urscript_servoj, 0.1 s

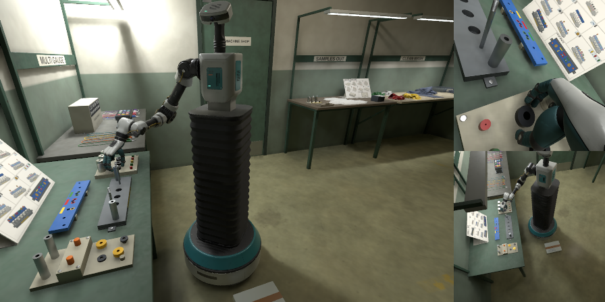R joints -8 34 103 19 -58 25, 415 -419 35, 0 0 -100, 97 -24 0, 49, tips 15 15 124, 24 78 125, 6 79 125, -10 40 66, -22 39 59. Torso joints 460. Base. Camera 1219 489 555, -87 -32 -38, -35 94 0
servoj([-0.1459, 0.5984, 1.7993, 0.3263, -1.0187, 0.4425])
rq_move(125)
set_thumb([0.015, 0.015, 0.124])
set_index([0.024, 0.078, 0.125])
set_middle([0.006, 0.079, 0.125])
set_ring([-0.010, 0.040, 0.066])
set_little([-0.022, 0.039, 0.059])
set_torso([0.460])
set_base([0.000, 0.000, 0.0000])

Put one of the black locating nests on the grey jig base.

servoj([-0.1461, 0.6011, 1.7968, 0.3293, -1.0165, 0.4422])
rq_move(151)
set_thumb([0.015, 0.020, 0.124])
set_index([0.024, 0.073, 0.125])
set_middle([0.006, 0.074, 0.125])
set_little([-0.021, 0.040, 0.059])
set_base([0.000, 0.000, 0.0002])
